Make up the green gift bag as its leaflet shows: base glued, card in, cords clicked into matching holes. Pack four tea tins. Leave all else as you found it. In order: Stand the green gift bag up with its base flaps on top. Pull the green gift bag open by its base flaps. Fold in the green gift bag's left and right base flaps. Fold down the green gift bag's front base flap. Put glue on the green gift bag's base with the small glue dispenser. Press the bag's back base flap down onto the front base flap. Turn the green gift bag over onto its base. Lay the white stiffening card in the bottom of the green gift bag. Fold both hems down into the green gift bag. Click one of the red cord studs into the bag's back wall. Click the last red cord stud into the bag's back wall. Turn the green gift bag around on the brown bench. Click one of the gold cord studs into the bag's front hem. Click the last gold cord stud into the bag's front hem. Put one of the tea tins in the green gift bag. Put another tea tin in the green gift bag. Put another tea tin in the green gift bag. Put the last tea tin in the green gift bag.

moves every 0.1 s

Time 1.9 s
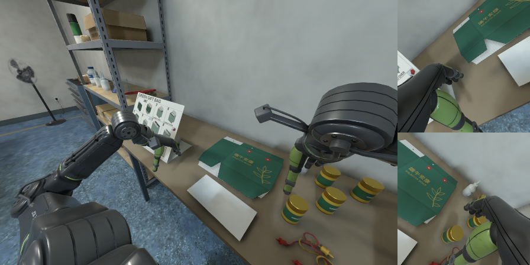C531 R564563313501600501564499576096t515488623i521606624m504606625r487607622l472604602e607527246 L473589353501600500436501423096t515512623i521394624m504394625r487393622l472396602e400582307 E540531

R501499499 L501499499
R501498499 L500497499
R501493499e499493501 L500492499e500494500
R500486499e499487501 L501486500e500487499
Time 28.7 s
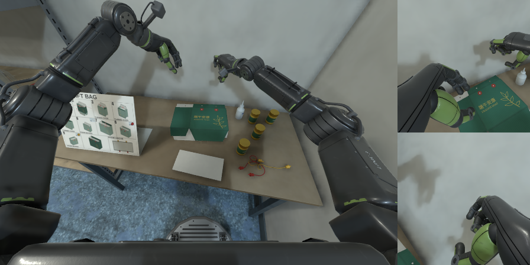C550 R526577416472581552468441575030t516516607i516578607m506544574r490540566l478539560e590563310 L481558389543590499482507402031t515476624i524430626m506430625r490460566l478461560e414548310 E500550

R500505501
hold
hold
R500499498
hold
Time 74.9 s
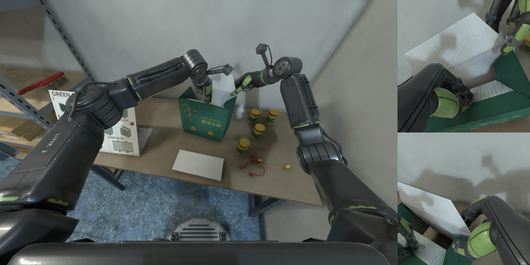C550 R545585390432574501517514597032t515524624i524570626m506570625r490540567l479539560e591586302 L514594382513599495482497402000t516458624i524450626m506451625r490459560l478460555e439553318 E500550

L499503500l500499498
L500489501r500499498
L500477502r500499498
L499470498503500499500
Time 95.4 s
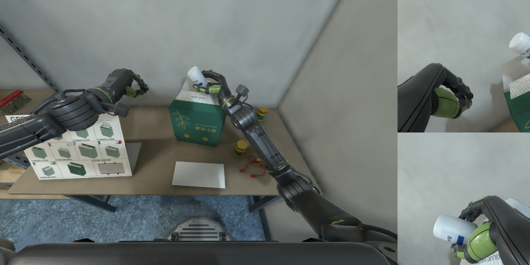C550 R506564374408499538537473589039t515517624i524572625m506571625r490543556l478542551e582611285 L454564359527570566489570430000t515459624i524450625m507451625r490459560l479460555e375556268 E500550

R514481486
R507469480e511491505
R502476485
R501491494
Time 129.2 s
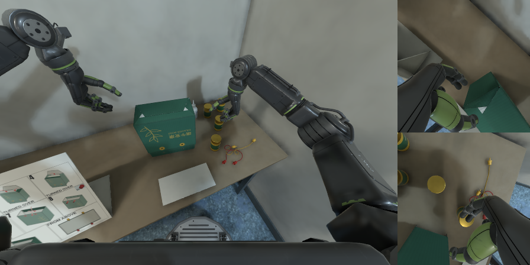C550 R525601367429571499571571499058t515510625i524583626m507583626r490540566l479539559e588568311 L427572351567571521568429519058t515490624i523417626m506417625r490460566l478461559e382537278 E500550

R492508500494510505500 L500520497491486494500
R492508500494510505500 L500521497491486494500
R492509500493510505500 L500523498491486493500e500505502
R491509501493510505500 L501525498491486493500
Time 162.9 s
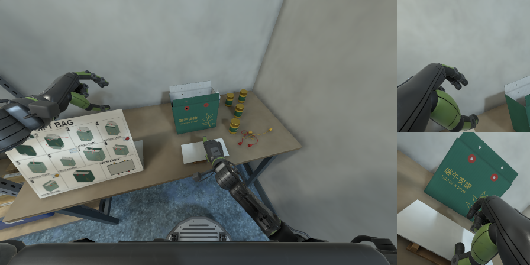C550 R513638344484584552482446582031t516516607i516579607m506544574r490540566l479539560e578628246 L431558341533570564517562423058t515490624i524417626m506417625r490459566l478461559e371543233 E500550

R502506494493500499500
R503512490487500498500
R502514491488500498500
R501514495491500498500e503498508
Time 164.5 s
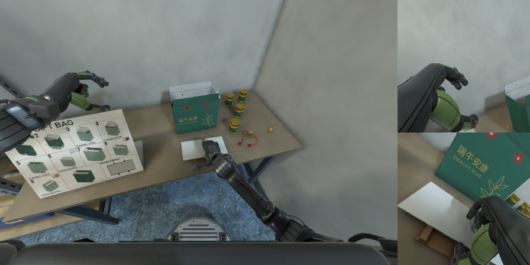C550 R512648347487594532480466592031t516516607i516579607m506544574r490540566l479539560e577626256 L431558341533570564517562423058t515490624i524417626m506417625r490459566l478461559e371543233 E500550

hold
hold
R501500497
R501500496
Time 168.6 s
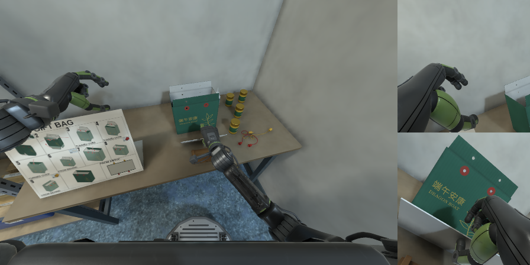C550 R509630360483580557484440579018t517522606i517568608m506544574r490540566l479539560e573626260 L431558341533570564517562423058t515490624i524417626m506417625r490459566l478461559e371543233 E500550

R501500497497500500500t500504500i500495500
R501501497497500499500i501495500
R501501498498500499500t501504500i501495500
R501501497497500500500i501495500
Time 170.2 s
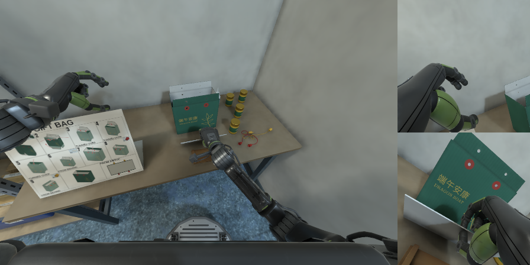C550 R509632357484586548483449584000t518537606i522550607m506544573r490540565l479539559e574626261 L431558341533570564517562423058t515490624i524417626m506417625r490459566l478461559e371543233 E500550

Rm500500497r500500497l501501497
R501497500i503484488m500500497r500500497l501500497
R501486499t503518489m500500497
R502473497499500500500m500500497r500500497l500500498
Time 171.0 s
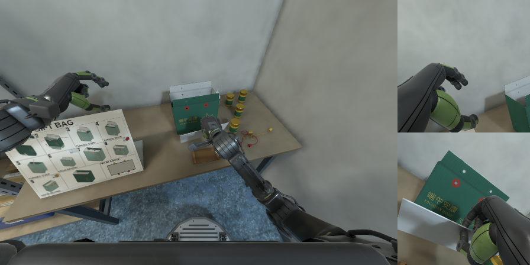C550 R509612357485588544482453587000t517537606i519550608m506544566r491540558l479540553e573621274 L431558341533570564517562423058t515490624i524417626m506417625r490459566l478461559e371543233 E500550

R500446504491499498500e499464558
R500445504491499498500t504518489m500501498r499501499l500501499e499456557
R501445504490500497500e496451553
R500449503491500498500e497449545
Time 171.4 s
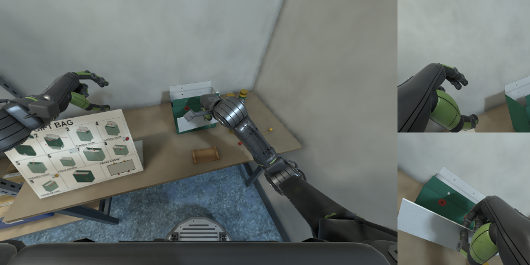C550 R509589358488594531481467592000t517537606i519550608m506545563r490541557l479541552e573603298 L431558341533570564517562423058t515490624i524417626m506417625r490459566l478461559e371543233 E500550

R500468501495500499500r500501499l500501499e499466526
hold
R501498499
hold
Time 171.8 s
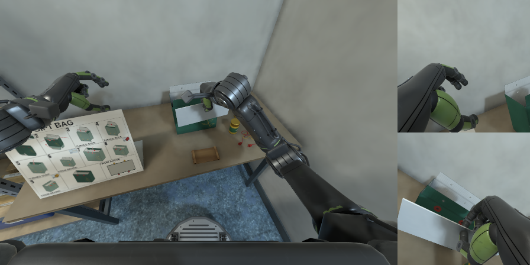C550 R509581358489596527480471594000t517537606i519550608m506545563r490542556l478542551e573594304 L431558341533570564517562423058t515490624i524417626m506417625r490459566l478461559e371543233 E500550

B500500501
B500500508
B500500520
B500500535
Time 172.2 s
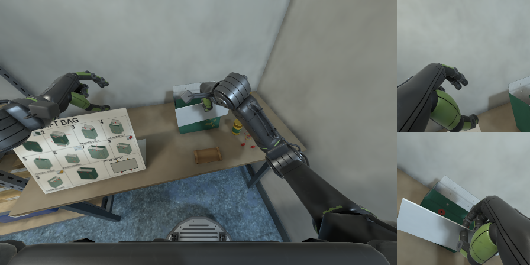C550 R509581358489596527480471594000t517537606i519550608m506545563r490542556l478542551e573594303 L430558341533570564517562423058t515490624i524417626m506417625r490459566l478461559e370543234 E500550

R501498498 B500500548
B499501558
B499501564
B500500570
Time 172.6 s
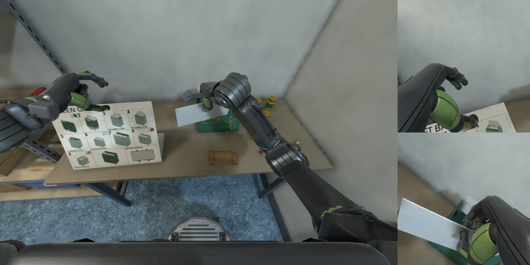C550 R509581358489596527480471594000t517537606i519550608m506545563r490542556l478542551e575594302 L430558341533570564517562423058t515490624i524417626m506417625r490459566l478461559e371543236 E500550

B500500572
B499500569
B499500565
B500500557
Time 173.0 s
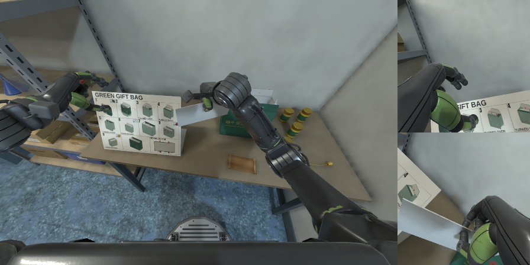C550 R509581358489596527480471594000t517537606i519550608m506545563r490542556l478542551e574594303 L431558341533570564517562423058t515490624i524417626m506417625r490459566l478461559e371543236 E500550

R501499499 B500501547
B500501534
B500500519
hold
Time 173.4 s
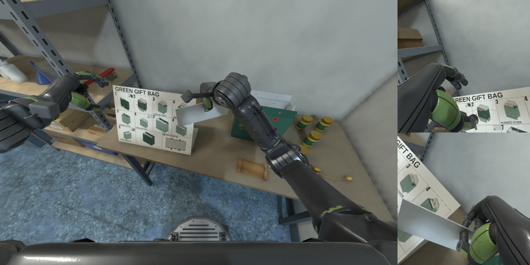C550 R509581359489596527480471594000t517537606i519550608m506545563r490542556l478542551e573594304 L431559341533570564517562423058t515490624i524417626m506417625r490459566l478461559e371543233 E500550

hold
hold
hold
hold
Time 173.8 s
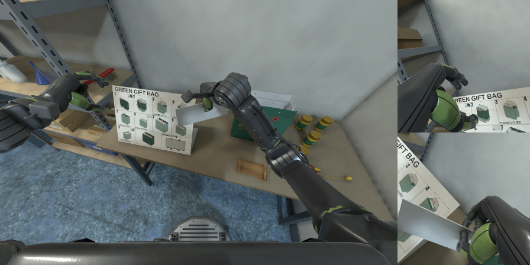C550 R509581358489596527480471594000t517537606i519550608m506545563r490542556l478542551e573594304 L431558341533570564517562423058t515490624i524417626m506417625r490459566l478461559e370543233 E500550

R501476499498501500500e502474515
R505455500496503500500e506450526
R519455505494505499500e508453521
R534467511493505499500e517463511
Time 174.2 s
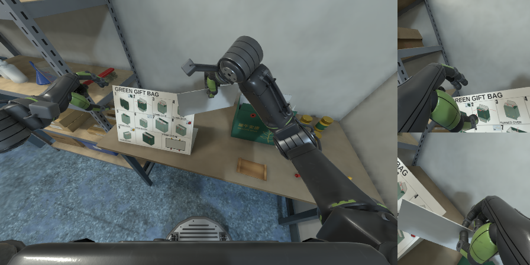C550 R514566360491597521485478596000t517537606i519550608m506545563r490542556l478542551e575579312 L431559341533570564517562423058t515490624i524417626m506417625r490459566l478461559e371543233 E500550

R544480515492505500500e533468502
R549489518492506500500e537473496
R551495518493506500500t505518489r500501499e530484493
R550499518493505500500
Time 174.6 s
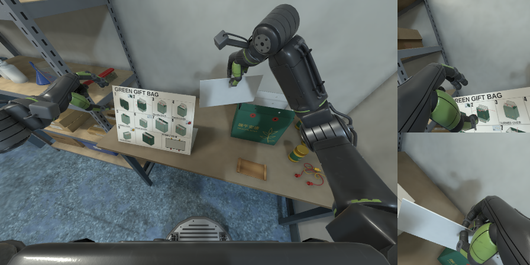C550 R535562368492599510493489599000t517537606i519550608m506545563r490542556l478542551e589568311 L431558341533570564517562423058t515490624i524417626m506417625r490459566l478461559e370543233 E500550

R549499518494505500500
R549498518494505500500
R550499518494505499500
R551499518493505499500
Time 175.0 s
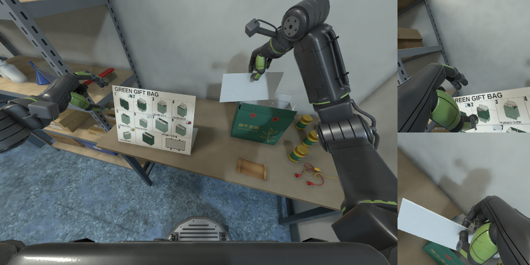C550 R557562376493600500501500600000t517537606i519550608m506545563r490543556l478542551e596565308 L430558341533570564517562423058t515490624i524417626m506417625r490459566l478461559e370543232 E500550

R552499519493505500500
R550499518494505500500
R550499518494505499500
R545498516495505499500
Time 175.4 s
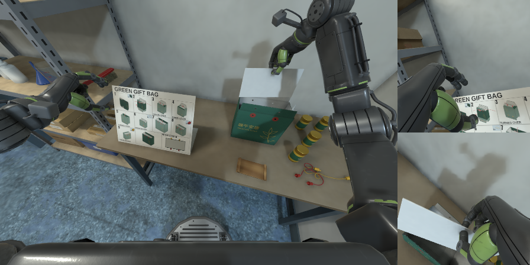C550 R579562384493599490508511599000t517537606i519550608m506545563r490543556l478542551e599559307 L430558341533570564517562423058t515490624i524417626m506417625r490459566l478461559e370543232 E500550

R529498510497503499500
R509499502
R500499499
hold
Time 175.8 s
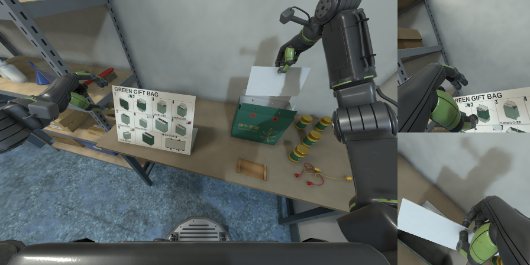C550 R584562386493599488510512599000t517537606i519550608m506545563r490543556l478542551e599555307 L430558341533570564517562423058t515490624i524417626m506417625r490459566l478461559e370543232 E500550

hold
L501499499
R500501499501501500500
R499508497503503499500
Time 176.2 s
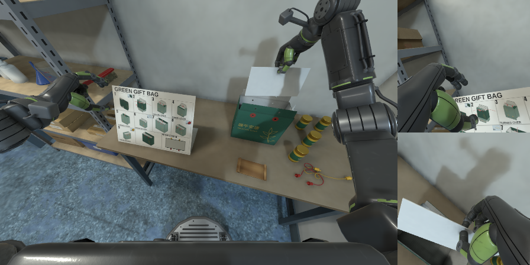C550 R583563386494599490511511599000t517537606i519550608m506545563r490543556l478542551e599556307 L430558341533570564517562423058t515490624i524417626m506417625r490459566l478461559e370543232 E500550

R497517496505505498500
R498525497
R499529498500501500500
R500532499498500500500
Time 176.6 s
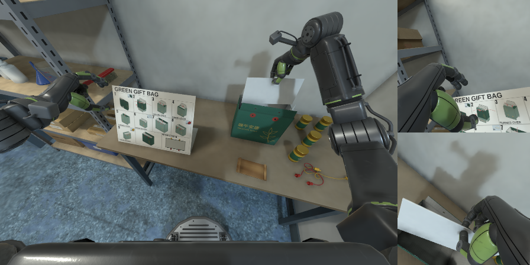C550 R582574385495600493515508599000t517537606i519550608m506545563r490543556l478542551e602565304 L430558341533570564517562423058t515490624i524417626m506417625r490459566l478461559e370543233 E500550

R500532499497501501500e503513495
R501532497494505501500
R502531496492509501500
R501531495490511501500
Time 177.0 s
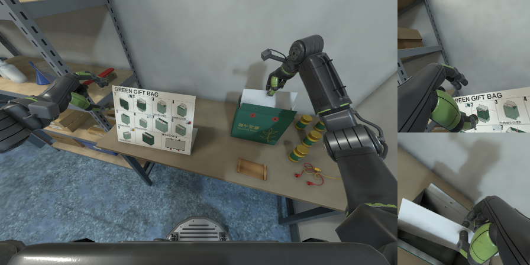C550 R583589384492598484524518595000t517537606i519550608m506545563r490543556l478542551e602570303 L430558341533570564517562423058t515490624i524417626m506417625r490459566l478461559e370543233 E500550

R501532494489512502500
R502532495490510501500
R501534495493507501500
R501535495496503501500t506518489i504484486
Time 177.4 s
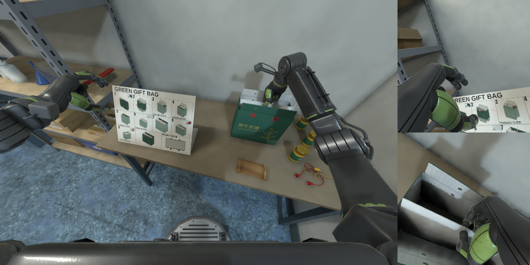C550 R583604382487595472536531588000t517537606i519550608m506545563r490543556l478542551e599574303 L430558341533570564517562423058t515490624i524417626m506417625r490459566l478461559e370543232 E500550

R500536496497501501500
R500537496497500500500
R499536496498500500500
R500531497
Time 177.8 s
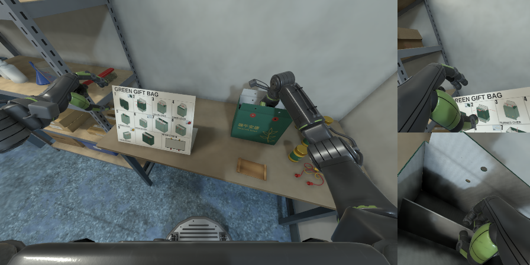C550 R582621380487594468536535587000t517537606i519550608m506545563r490543556l478542551e598581301 L430558341533570564517562423058t515490624i524417626m506417625r490459566l478461559e370543232 E500550

R500526498499500501500
R500522499
R500519499499500500500
R501511499
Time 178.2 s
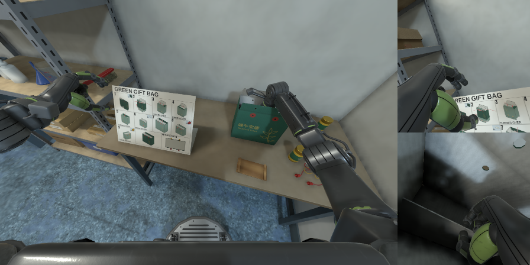C550 R582630380486593466535536586000t517537606i519550608m506545563r490543556l478542551e596585300 L430558341533570564517562423058t515490624i524417626m506417625r490459566l478461559e370543232 E500550

R501503499
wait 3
Rt505514493i503487490
Rt502505498i501495497
Rt500499500i500501500
Rt500497500i500503501
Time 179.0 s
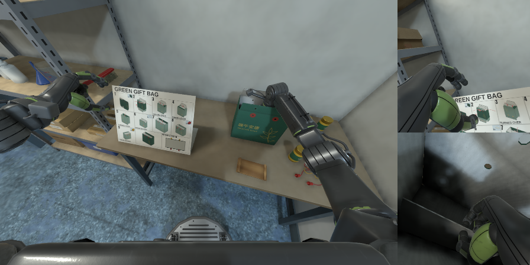C550 R582630380486593467536536586000t517537606i520550608m506545563r490543556l478542551e596585300 L430558341533570564517562423058t515490624i524417626m506417625r490459566l478461559e370543232 E500550

Rt500494501i499505501
Rt500491500i498514500m500499505r500498504l500498504
Rt500494501i498511499m500500506r500499503l500499503
Rt501500500i499507499m500500506r500498507l501498506
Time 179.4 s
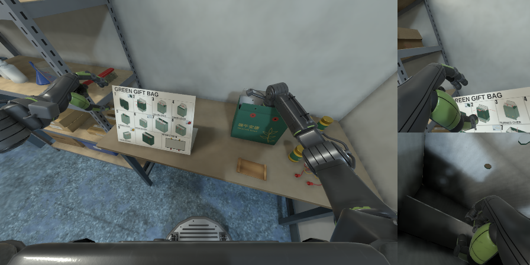C550 R582630380486593467536536586009t517529607i518562608m506544567r490541558l478541553e596585300 L430558341533570564517562423058t515490624i524417626m506417625r490459566l478461559e370543232 E500550

Rm500500506r500499504l500499503
Rm500500502l500500503
Ri500499500m500500502r500500502l500500502
Rm500500502
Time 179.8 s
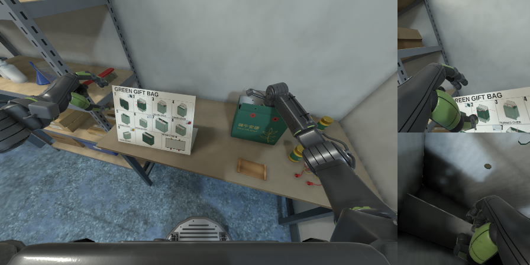C550 R582630380486593467536536586007t518531607i518563608m506544571r490540563l478540557e596585300 L430558341533570564517562423058t515490624i524417626m506417625r490459566l478461559e370543232 E500550

Rr500500502
Rm500500502r500500502l500500501
Rm500500502r500500502
R500499499
Rl501499501
R500499498
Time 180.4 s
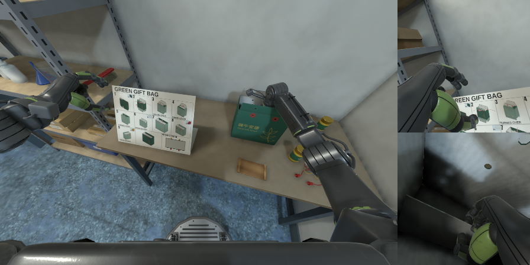C550 R582630380486593467536536586007t518532607i518563608m506544574r490540566l478540559e596585300 L430558341533570564517562423058t515490624i524417626m506417625r490459566l478461559e370543232 E500550

hold
hold
Rm500499500
R500494499
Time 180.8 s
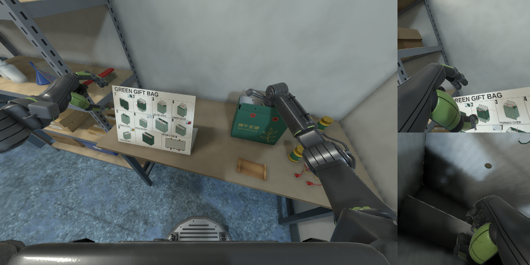C550 R582630380486593466536536586006t518532607i518563608m506544574r490540566l479539559e596585300 L430558341533570564517562423058t515490624i524417626m506417625r490459566l478461559e370543232 E500550

R500485499
R500475499
R500468499e505485505
R500459499
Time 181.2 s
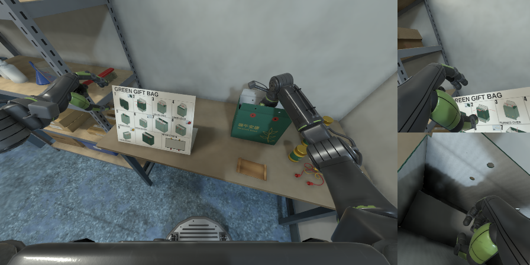C550 R582618380486593467536536586006t518532607i518562608m506543574r490540566l479539559e597581301 L430558341533570564517562423058t515490624i524417626m506417625r490459566l478461559e370543232 E500550

R501451499
R501452500503499500500
R500458500508497498500
R500465500512495496500
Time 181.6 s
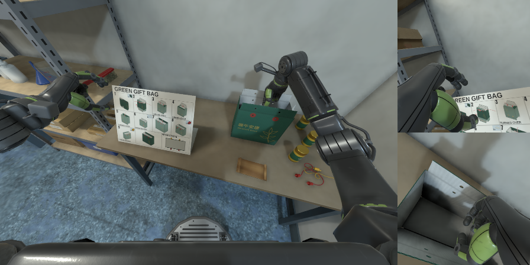C550 R582599381489596474534528590006t518532607i518562608m506543574r490540566l479539559e600574303 L430558341533570564517562423058t515490624i524417626m506417625r490459566l478461559e370543232 E500550

R500467501514494495500
R500469501516494495500
R500471501517494495500
R500478500512495496500
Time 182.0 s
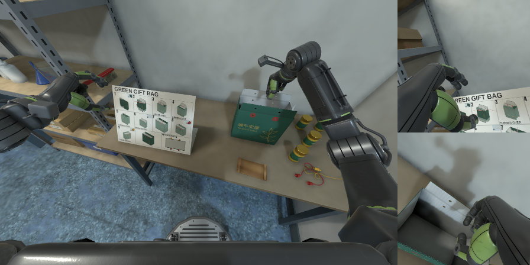C550 R582586382499600498526503596006t518532607i518562608m506543574r490540566l479539559e605574299 L430558341533570564517562423058t515490624i524417626m506417625r490459566l478461559e370543233 E500550

R500489499505498498500
hold
hold
hold
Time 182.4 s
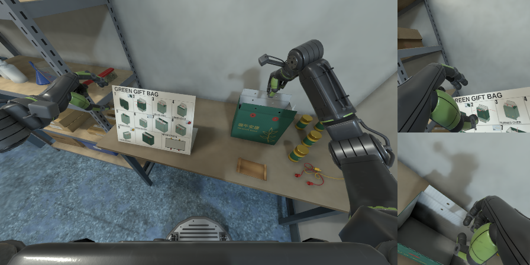C550 R582585382500600500526500597006t518532607i518562608m506543574r490540566l479539559e606574299 L430558341533570564517562423058t515490624i524417626m506417625r490459566l478461559e370543233 E500550

Rt500498501i500503501m500501501
Rt500487511i499515505m499503510r499500506l500500501
Rt499462515i498537509m497527534r498507527l500500515
Rt497444505i502557500m497565538r495543547l497520540
Rt496449492i504546495m499579522r498575538l492562539
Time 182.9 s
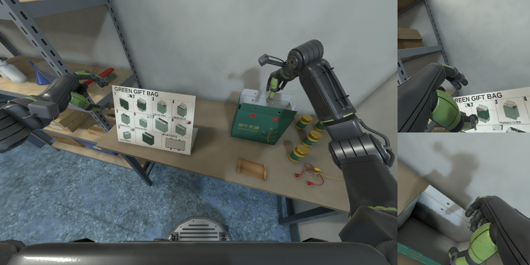C550 R582585382500600500526501597070t517498622i516599617m504567608r489548594l479539577e606574299 L430558341533570564517562423058t515490624i524417626m506417625r490459566l478461559e370543233 E500550

Rt496467486i505531490m500559502r499577514l489584510
Rt500486490i503513494l493566486
Rt501495495m500511495r501519493l498531480
Rt501498497r500511494l500509490
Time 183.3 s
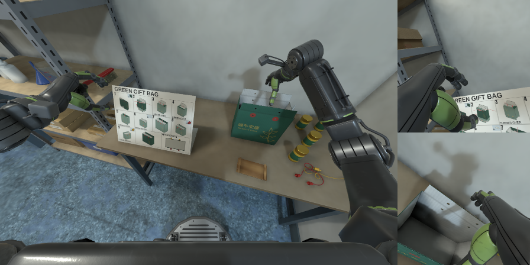C550 R582585382500600499526501597096t515465608i521630607m504626610r488624609l469622587e606574299 L430558341533570564517562423058t515490624i524417626m506417625r490459566l478461559e370543233 E500550

R500503500501499500500t500506505i500494505m500498504r500500502l502497503
R500511501t500504504m500496504r500497503
R501515501t500504504i500494505m500495504
R501513500t500502501i500499500m500499500
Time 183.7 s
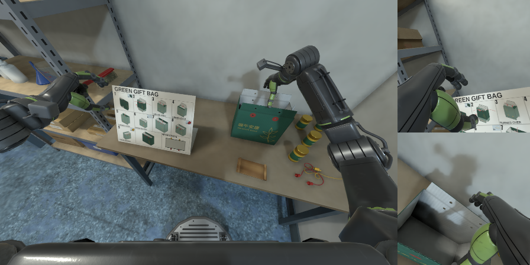C550 R582589383500600500525500597096t515469611i521624612m504625613r488624610l471618592e606576298 L430558341533570564517562423058t515490624i524417626m506417625r490459566l478461559e370543233 E500550

R500511499t500505503i500497502m500498501
R500510498t500501501i500499501m500498502l500502498
R501507499t500503502i500497502m500499501
R501503499t500504503i500496502m500498501r500495504l500498502
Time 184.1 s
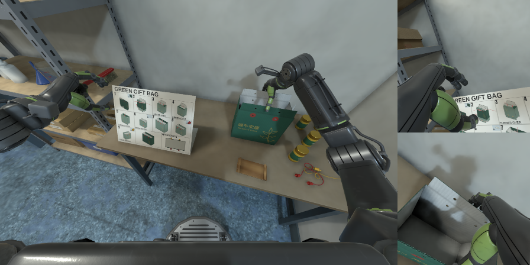C550 R582593383500600500525500597096t515471613i521622614m504623614r488623611l471618591e607578297 L430558341533570564517562423058t515490624i524417626m506417625r490459566l478461559e370543233 E500550

Rt500502501i500498501m500499500
R500500499t500503502i500498501m500498501r500495504l500496503
Rt500497498i500503498m500500501r500503497l500503497
Ri500503499
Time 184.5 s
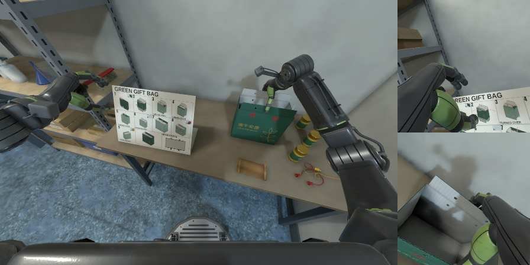C550 R582594383500600500525500597096t515473614i521620615m504622615r488619614l472615594e606578296 L430558341533570564517562423058t515490624i524417626m506417625r490459566l478461559e370543233 E500550

R501500499501500500500t500497498m500501500
R501503499506501498500
R500506498510501497500
R500509498512500497500
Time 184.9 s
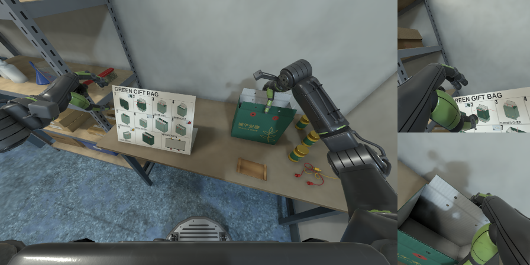C550 R582595383502600508525492596096t515469612i521623614m504623615r488623611l471619590e608581294 L430558341533570564517562423058t515490624i524417626m506417625r490459566l478461559e370543233 E500550

R501508498512500497500i500499500
R500505498507500498500t500501501e507504490
Rt500502501
hold
